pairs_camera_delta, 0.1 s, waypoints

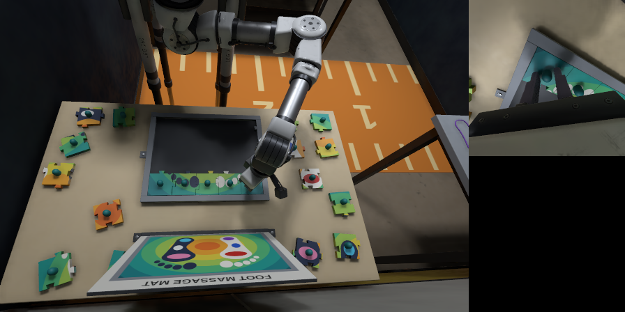R 57 82 728, -12 43 90, -70 60 -38, 27. Base. Camera 711, 12 -43 -89

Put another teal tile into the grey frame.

position x=-1 y=-4 z=-7 rotation rx=-0.1 ry=-0.1 rz=+0.0 grip=+9 | base forward=+0 left=+0 turn_left=+0.0
